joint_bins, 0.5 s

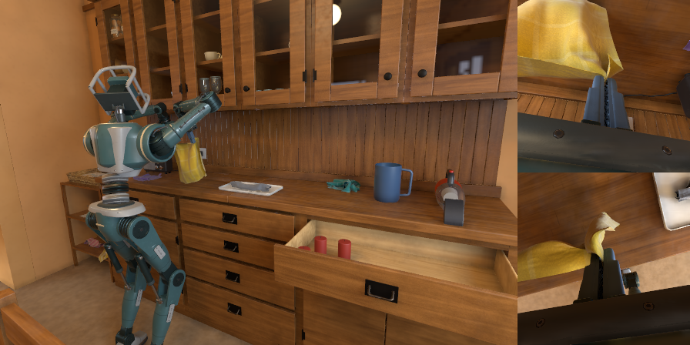R joints 132 31 -103 113 -74 83 83, 415 -90 464, 35 -3 -94, -8 -100 1, 2. L joints 118 34 -88 112 98 -91 74, 431 90 464, 36 -3 -93, 8 100 0, 2. Torso joints 438. Base. Camera -845 -1265 599, 85 49 -20, 50 -87 -3

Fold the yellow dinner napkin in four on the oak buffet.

114 124 103 132 75 100 142 0 111 127 106 129 77 159 132 0 128 128 128 128
